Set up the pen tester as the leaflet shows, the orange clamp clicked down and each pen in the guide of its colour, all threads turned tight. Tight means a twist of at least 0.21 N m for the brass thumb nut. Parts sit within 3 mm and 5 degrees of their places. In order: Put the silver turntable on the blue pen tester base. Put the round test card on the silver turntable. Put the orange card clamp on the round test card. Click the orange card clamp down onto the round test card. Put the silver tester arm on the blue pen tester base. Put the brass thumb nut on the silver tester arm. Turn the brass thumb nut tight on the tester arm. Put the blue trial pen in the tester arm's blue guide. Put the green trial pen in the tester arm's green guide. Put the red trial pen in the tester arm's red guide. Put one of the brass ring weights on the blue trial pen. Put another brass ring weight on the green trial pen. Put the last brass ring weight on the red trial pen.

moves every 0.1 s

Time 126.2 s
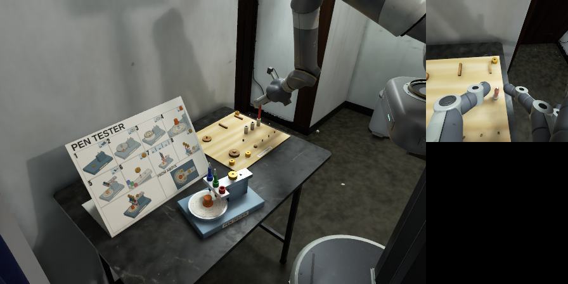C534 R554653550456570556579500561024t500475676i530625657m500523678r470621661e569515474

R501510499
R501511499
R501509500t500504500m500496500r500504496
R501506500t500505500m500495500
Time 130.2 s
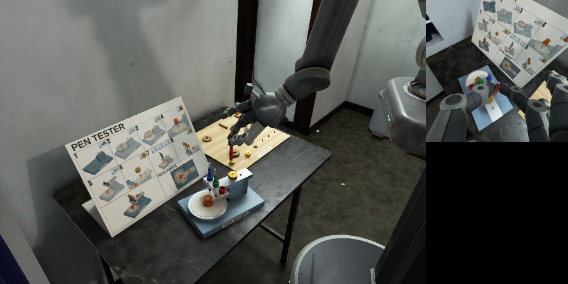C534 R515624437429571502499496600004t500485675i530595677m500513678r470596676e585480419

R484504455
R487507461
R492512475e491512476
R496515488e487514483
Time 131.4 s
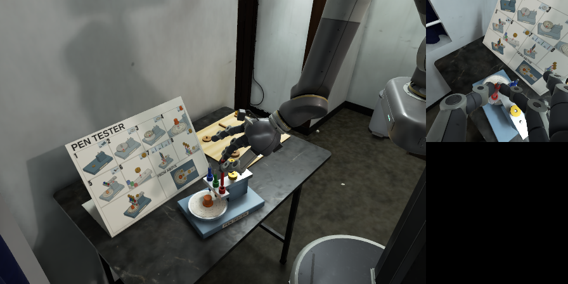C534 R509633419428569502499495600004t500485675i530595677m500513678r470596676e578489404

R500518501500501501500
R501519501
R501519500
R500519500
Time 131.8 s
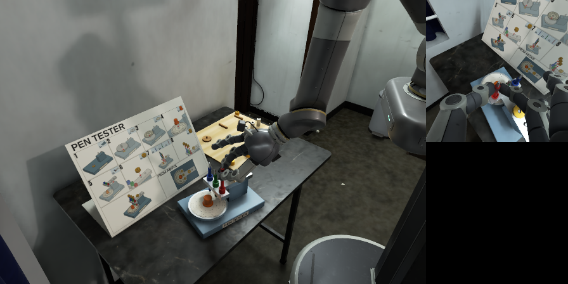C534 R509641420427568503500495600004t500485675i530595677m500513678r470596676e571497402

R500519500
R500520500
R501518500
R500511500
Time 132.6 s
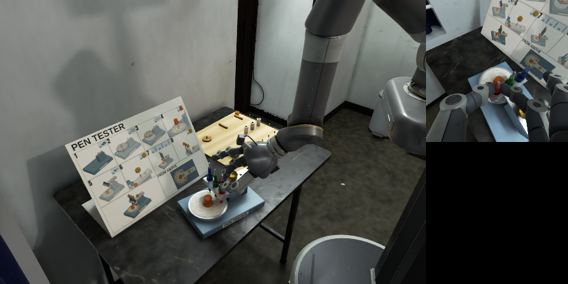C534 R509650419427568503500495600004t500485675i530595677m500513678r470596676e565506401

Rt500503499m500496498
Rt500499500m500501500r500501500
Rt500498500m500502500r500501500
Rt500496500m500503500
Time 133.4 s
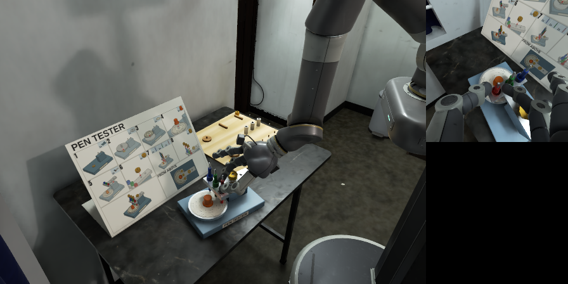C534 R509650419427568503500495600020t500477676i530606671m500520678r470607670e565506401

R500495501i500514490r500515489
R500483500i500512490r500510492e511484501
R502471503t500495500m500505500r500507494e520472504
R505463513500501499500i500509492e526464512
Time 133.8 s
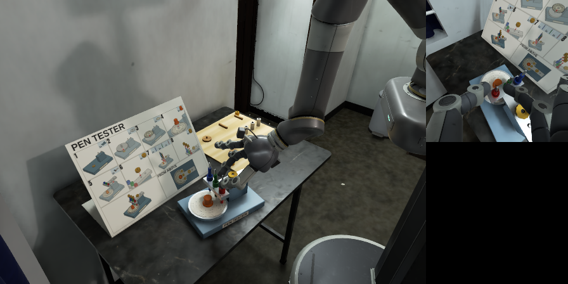C534 R509643420427568503500495600025t500475676i530619662m500523678r470622659e570499402

R509465525500503498500i500505496r500502498
R513477538499506497500i500505496
R517490547499507496500
R518497551499507495500e505490528
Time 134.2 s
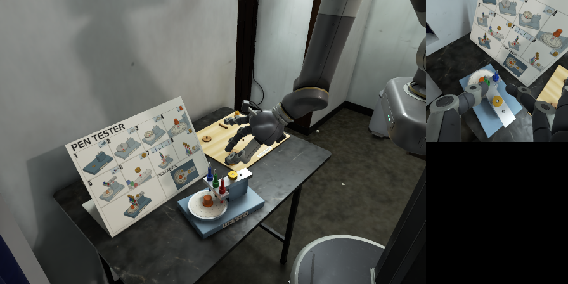C534 R515633436431572508507496600033t500471676i530623658m500527678r470624657e578487413

R518499550499508495500e504492526
R518499550498509494500i500502498e505492527
R518499550498510494500
R519500550498510494500
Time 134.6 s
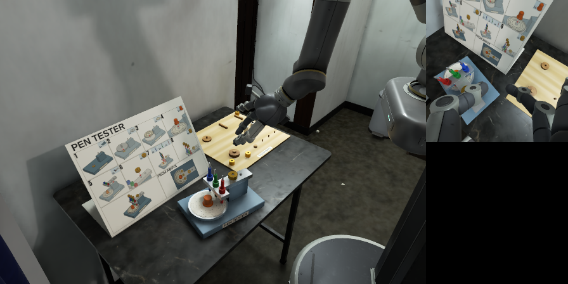C534 R523632458438577515520498598033t500471676i530623659m500527678r470624657e580484425

R519500550498510494500
R518502550498509494500
R516509548498509494500e499504528
R514522542497509494500e487515525
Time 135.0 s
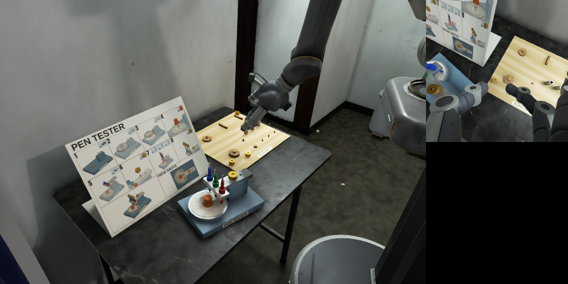C534 R532634480448583520534499594033t500471676i530623659m500527678r470624657e582483439

R512535534497509494500e476526524
R508544524498508495500
R505549515498507496500
R502551507498506497500
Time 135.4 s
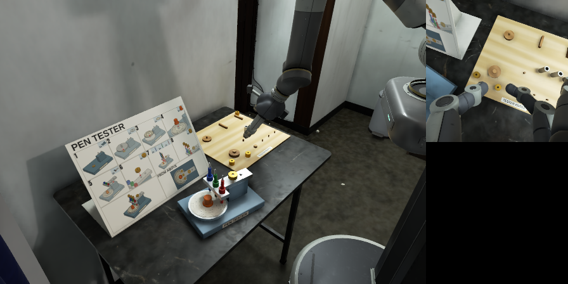C534 R536653492457588522545500589033t500471676i530623659m500527678r470624657e570498450

R501548503499505497500e470543504
R501538501e476536498
R500525500500501500500
R501511500
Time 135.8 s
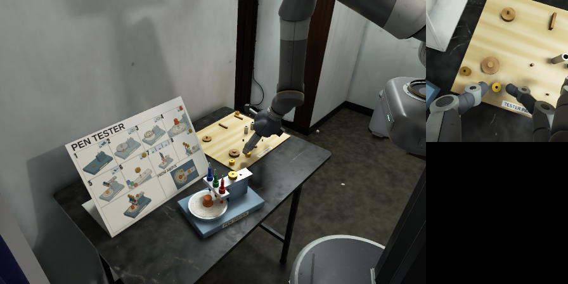C534 R536671493460589522549500587033t500471676i530623659m500527678r470624657e560513452

R501503500
hold
hold
R499504500
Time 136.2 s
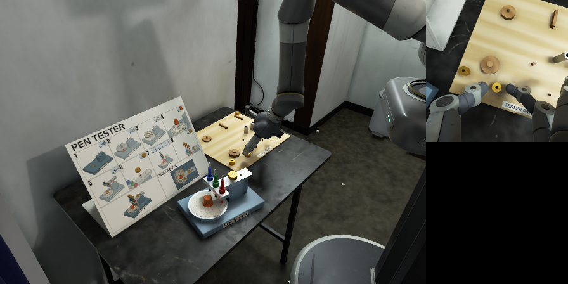C534 R537671493460589522549500587033t500471676i530623659m500527678r470624657e559514452

R499509501
R500511500
R500510500t500503500i500502498m500496500
R500506500t500504500m500495500
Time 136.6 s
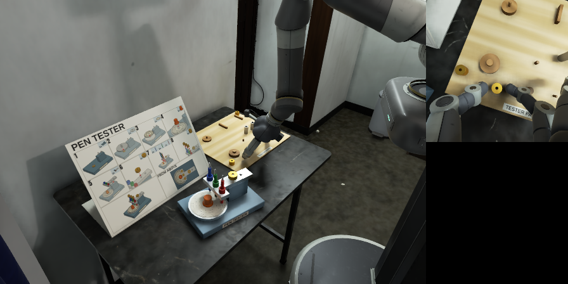C534 R536676493460589522550500587032t500471676i530623659m500526678r470624657e558519453

R500503500t500504500m500495500
Rt500504500m500495500
R500501500t500504500m500495500
Rt500504500m500495500
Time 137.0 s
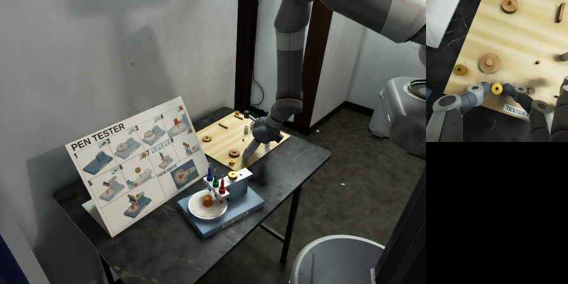C534 R536677493460589522549500587021t500476675i530622660m500520678r470624657e557520453

Rt500504500m500495500
Rt500499500m500499499
Rt500502499i500502498m500495498r500499502
Rt500505498i500498501m500491496r500494505
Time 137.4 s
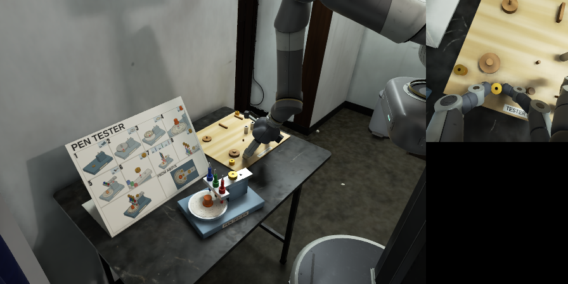C534 R536677493460589522549500587018t500477676i530622660m500518678r470625657e557520453

R500498501t500508498i500494505m500489496r500493506
R500494500i500492506r500490508
R501486500t500507498i500494505r500493505
R500478499i500495503r500496503
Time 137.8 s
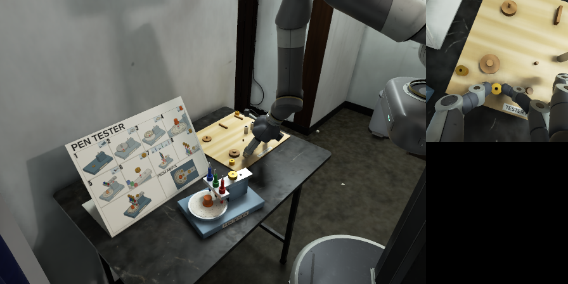C534 R536674493460589522549500587016t500478676i530611668m500517677r470611668e559516453

R498466497501499500500i500498501m500489496r500498501e515467489
R496456493i500498501e521459485
R493454486500498499500i500494503r500501499e526456483
R490457479499498499500e527460480
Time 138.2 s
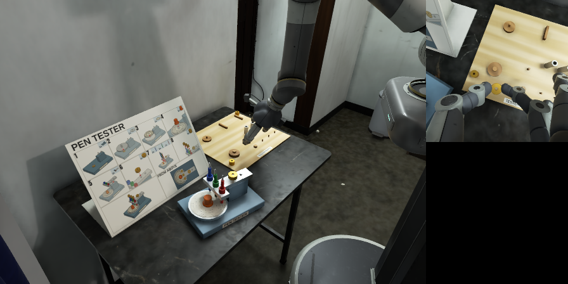C534 R534656490460589522548499588016t500478676i530607670m500517677r470604673e567500447

R486464472500498500500i500494503r500504497
R482470465500497500500i500494503
R480477461500497500500i500494503
R478482459500498500500
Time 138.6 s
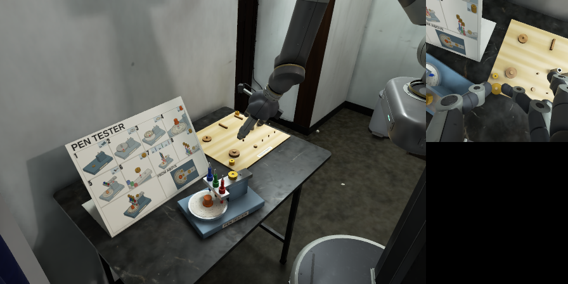C534 R527642475459589521544499590016t500478676i530599674m500517677r470602674e576487435

R478485457500498500500i500495502m500490497
R478485457500497500500
R478486457500497500500
R478487457499497500500
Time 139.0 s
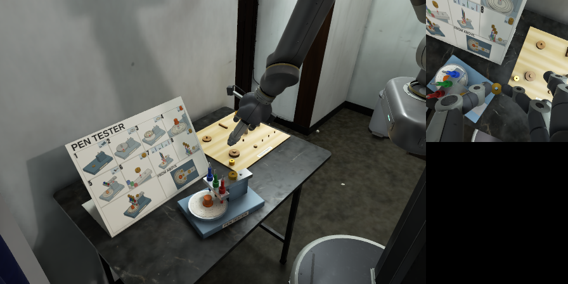C534 R517635456459589519541499591016t500478676i530595676m500517678r470602674e580484421

R477488456
R478490457500498500500
R480494461
R484499468500499500500
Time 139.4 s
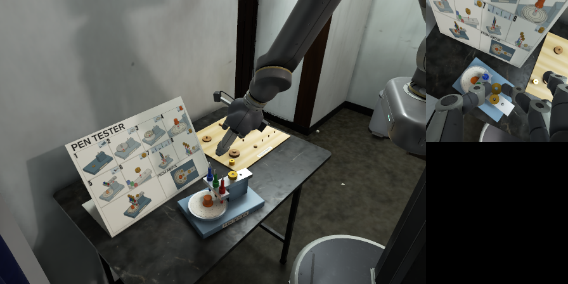C534 R507631437458589518538500592016t500478676i530595676m500517678r470602674e583484408

R490508481500499500500
R495515491
R498511497
R500504500
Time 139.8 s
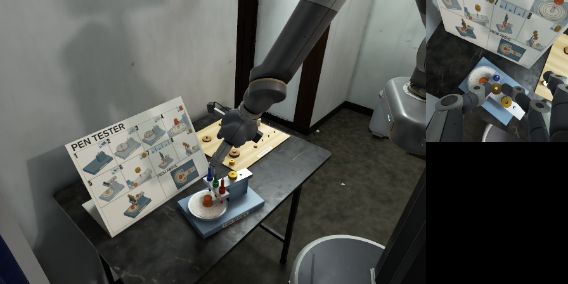C534 R504636431458589518538499593016t500478676i530595676m500517678r470602674e580488403

hold
hold
R496500502500500501500
R492500505
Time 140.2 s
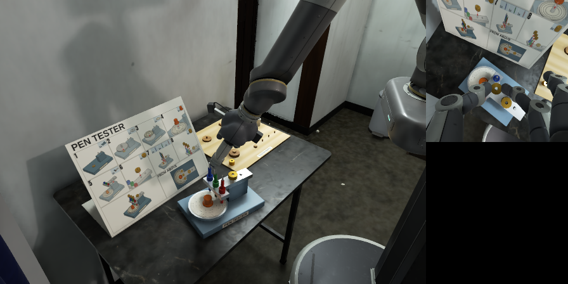C534 R504636432458589518538500593016t500478676i530595676m500517678r470602674e579489403

R490500506500500502500
R490500505
R493501504500500501500
R496503503
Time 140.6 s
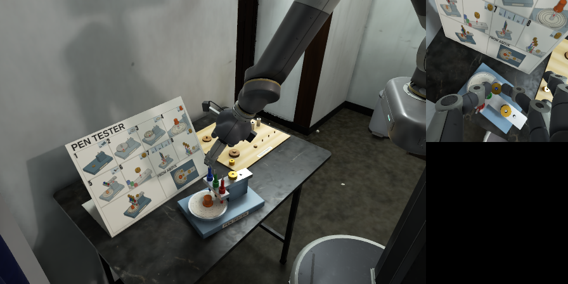C534 R500636434456588518538500593016t500478676i530595676m500517678r470602674e577490405

R498504501
R499504500
R500506499
R500509499
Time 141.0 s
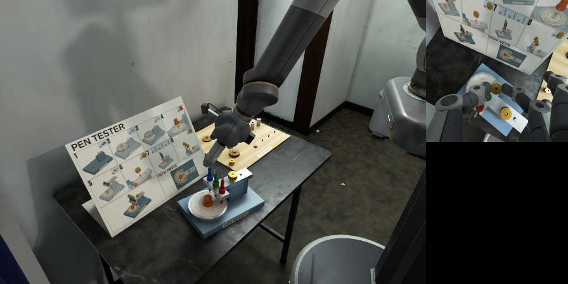C534 R499638434456588518538500593016t500478676i530595676m500517678r470602674e575492405

R500511499e494509493
R501510499e494509493
R501506499e497505496
Re499502499
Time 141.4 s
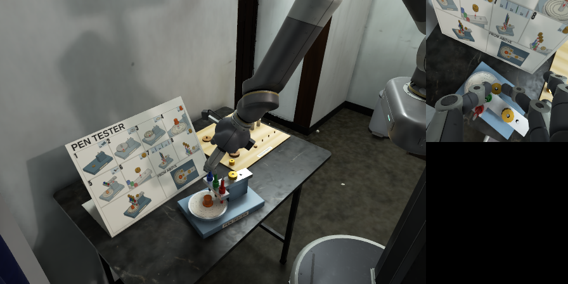C534 R499642433456588518538500593016t500478676i530595676m500517678r470602674e573495403

hold
hold
Rt500505498m500492497r500505497
R500499500t500502499m500497499r500502499
Rt500499500m500501500r500501500
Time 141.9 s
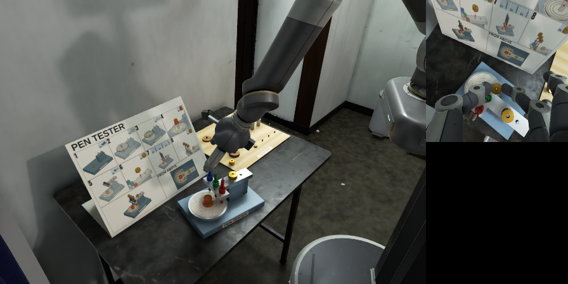C534 R499642434456588518538500593016t500478676i530595676m500517678r470603674e573495403

Rt500498500m500502500
Rt500497500m500503500
Rt500495500m500504500r500499501
Rt500494500i500514493m500507500r500511493
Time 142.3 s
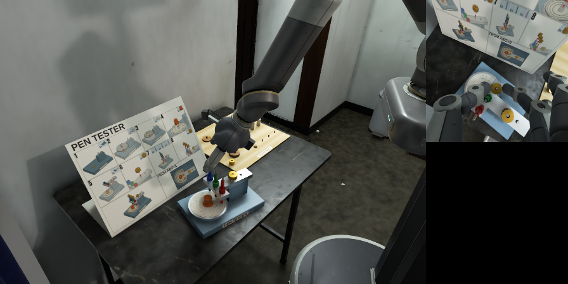C534 R499642434456588518538500593022t500475676i530595676m500521678r470603674e573495403

Rt500496500i500520489r500512492
Ri500522486r500517488
R501495500i500516489m500502500r500511491
R501483500i500511491r500505496
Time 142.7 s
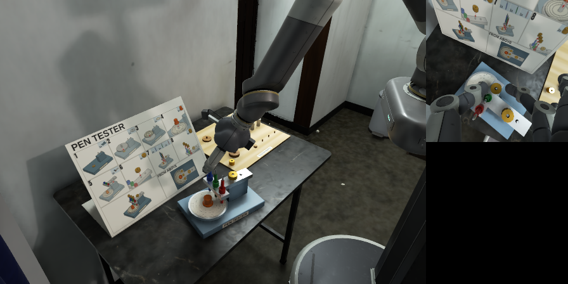C534 R499642434456588518538500593032t500471676i530617663m500526678r470617664e574494403

R503473507i500507494r500505496
R509472522
R515479536i500505496
R518489545i500505496r500505495
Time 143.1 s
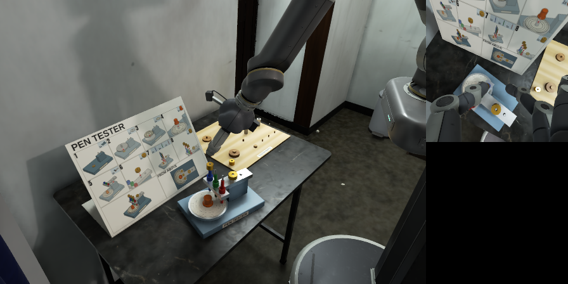C534 R503630442456588518538500593032t500471676i530620661m500527678r470621660e581485412

R520497548
R520500548i500503497
R520502548500500499500r500503497
R520506547r500503497
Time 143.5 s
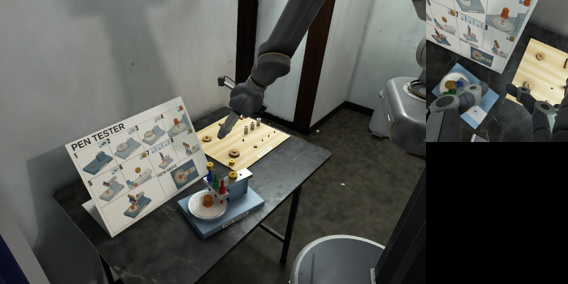C534 R512630464456588518538500593032t500471676i530624657m500527678r470620661e583482431

R518515542r500503497
R514531531499500499500r500503497
R509544521r500503497e469531518
R505550513r500506494
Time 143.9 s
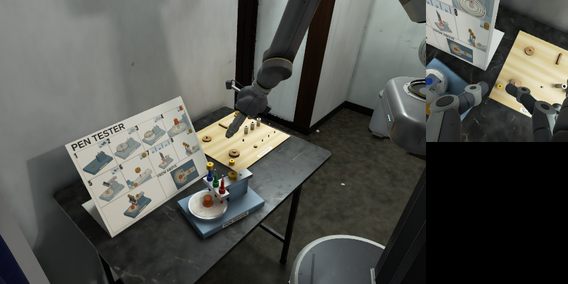C534 R519643479457589517537501593032t500471676i530625657m500527678r470618663e576489445

R502551507
R502551504
R501546502
R500536501e478533496
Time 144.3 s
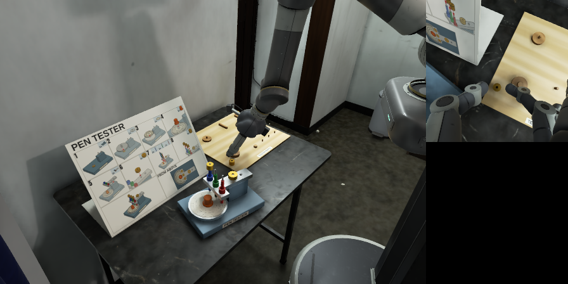C534 R519665481457589517537501593032t500471676i530625657m500527678r470619662e562508448

R500523500e486523495
R500510499e494510497
R501502500e498502498
R500500500500500499500e500499499
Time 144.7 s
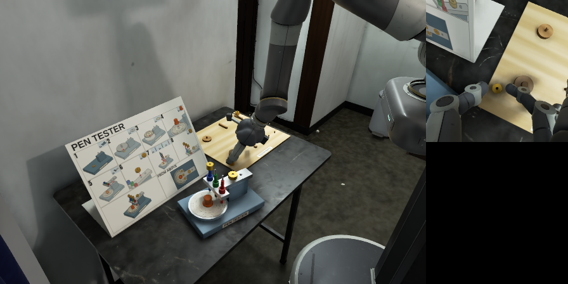C534 R519671481457589517537500593032t500471676i530625657m500527678r470619662e558514447

R500500500
hold
R501501501
R501506501
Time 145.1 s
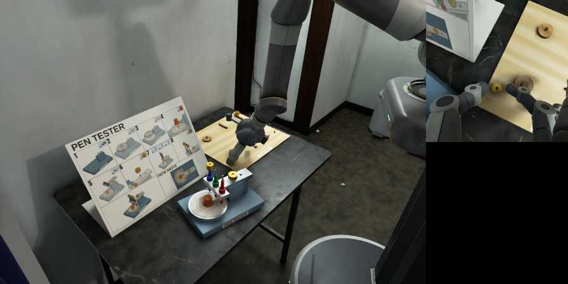C534 R519672481458589517537500593032t500471676i530625657m500527678r470619662e558514447

R501510501
R500511501
R501509500t500505500m500495500
R500504500
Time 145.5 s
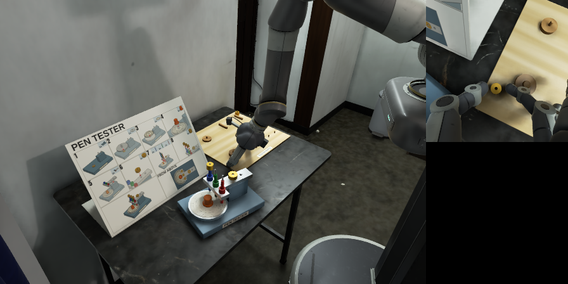C534 R520676481458589517537500593031t500472676i530625657m500526678r470619662e556518448

R500502500m500495500
Rt500505500m500495500
R500501500t500505500m500495500
Rm500495500
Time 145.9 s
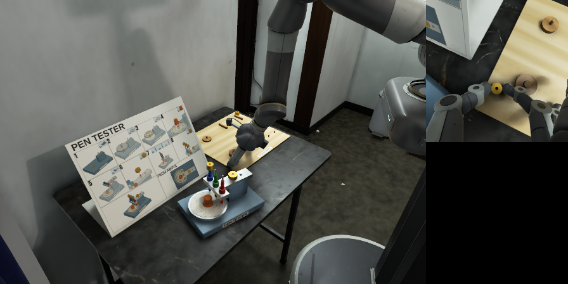C534 R520677481458589517537500593019t500477676i530625657m500520678r470619662e556519448

Rt500500501m500499500
Rt500502499i500498501m500495498r500505496
Rt500505498i500493506m500490496r500501499
R500500500t500506498i500493506r500496503
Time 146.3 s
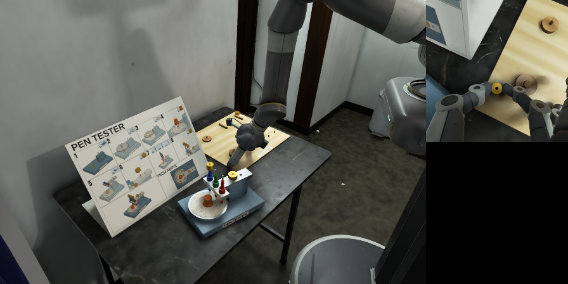C534 R520677481458589517537500593017t500478676i530622659m500518678r470620661e556519448

R500498500t500505499i500492506m500493498r500493506
R500493500t500504499i500492506m500495499r500496503
R500484500i500492506
R500473498t500503499i500493505m500494498r500502499
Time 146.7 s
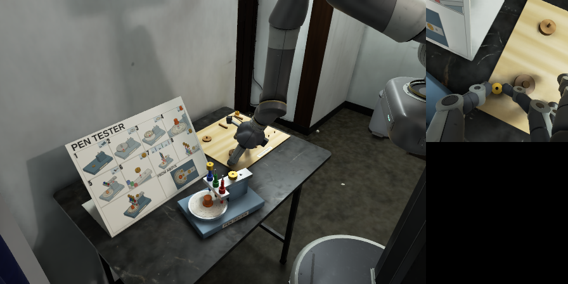C534 R520673481458589517537500593017t500479676i530613666m500519679r470613667e558516448

R500462495i500494504r500500499
R498455491t500504498m500493497e522460487
R497454484t500505498i500495503m500492497e524460480
R495457476t500506498i500494503m500491497r500501499e525464477
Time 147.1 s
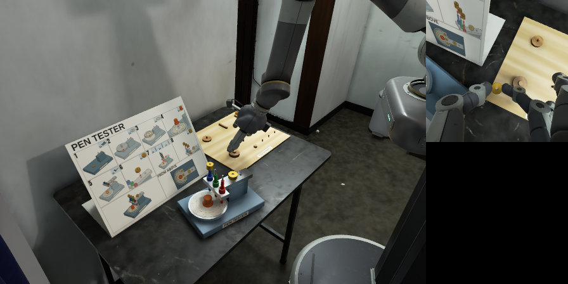C534 R519655477458589517537500593016t500479676i530607670m500518678r470608670e567499442

R494464468i500493504m500490496r500502499e522470471
R493471461t500507498i500493504m500488496r500502499e518477466
R491477457i500493503r500502499e515483462
R491481455e514487460
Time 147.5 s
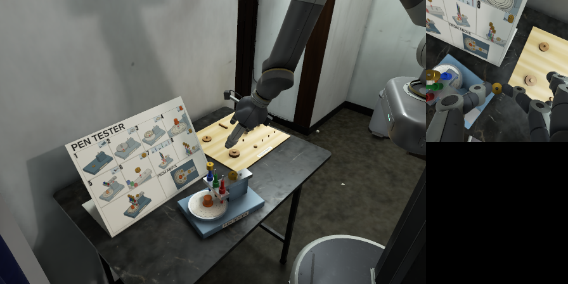C534 R516641460458589517537500593016t500479676i530599675m500518678r470608670e576488427

R491482454i500496501e515490460
R491483454e516492460
R491485453e516495460
R491488454501500500500e514498462
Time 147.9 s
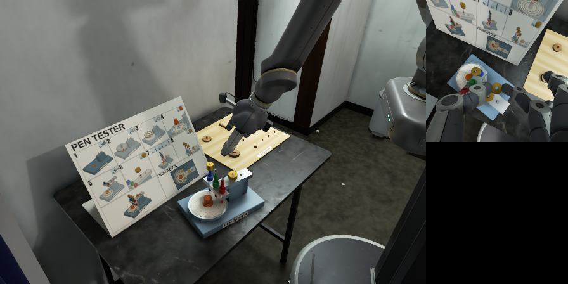C534 R512633439458589517538500593016t500479676i530595676m500518678r470607671e583484410

R492493458
R494500467
R496510481
R499515493t500506498i500500501m500490496
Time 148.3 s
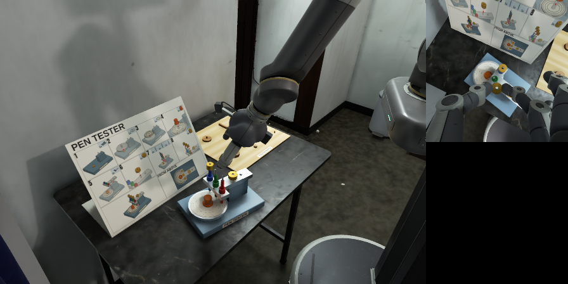C534 R509633425458589518538499593016t500479676i530595676m500518678r470607671e585486397

R500509499t500505498m500491497r500500499
Rt500503499i500502500m500495498r500501499
Ri500505497r500504497
R500500500i500508496r500508494
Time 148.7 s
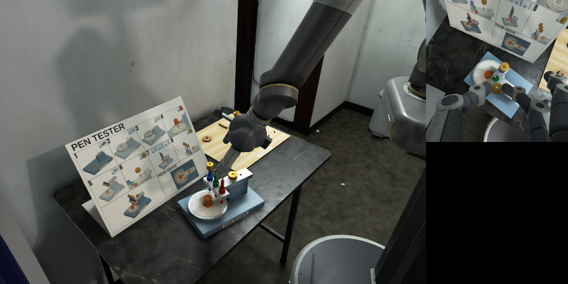C534 R509636425458589518538499593017t500479676i530597676m500519678r470604673e583488397

R498500500i500508496r500509494
R494500501500500501500i500507496r500509494
R491500503
R490500503500500501500
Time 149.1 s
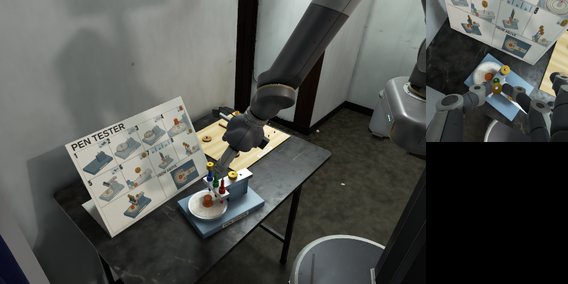C534 R506636425457589518538500593017t500479676i530605671m500519678r470612667e582488397

R491501502
R493502501500500501500
R496503501
R499504501
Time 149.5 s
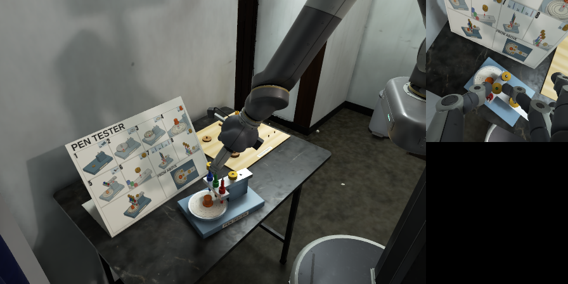C534 R503637426456588518538500593017t500479676i530606670m500519678r470614666e580490398

R500505500
R501507500
R501510500
R501511501
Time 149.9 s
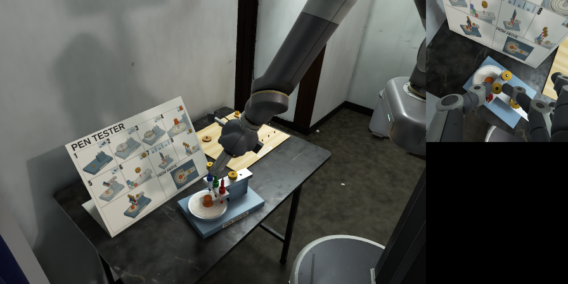C534 R503640426456588518538500593017t500479676i530606670m500519678r470614666e578492397

R501509501
hold
hold
hold
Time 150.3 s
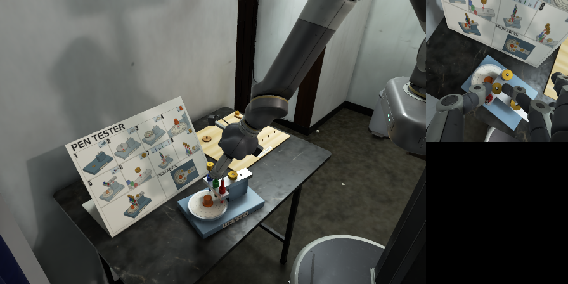C534 R504642426456588518538500593017t500479676i530606670m500519678r470614666e576494397

hold
Rt500502499i500501500m500496499
R500499500t500501500i500501500m500499500
Rt500499500i500499500m500501500
Rt500497500i500499500m500503500
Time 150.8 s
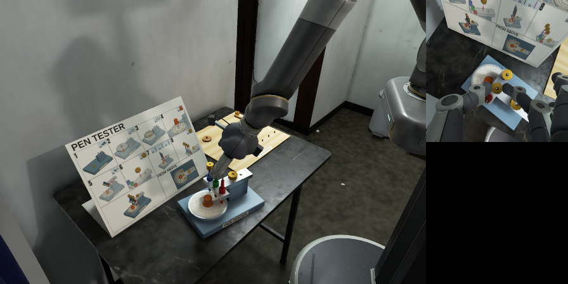C534 R504642426456588518538500593019t500478676i530606670m500520679r470614666e576494397

Rt500496500m500504500
Rt500493500i500504498m500507500r500502499
Ri500510493r500506495
Rt500496500i500514491r500506495
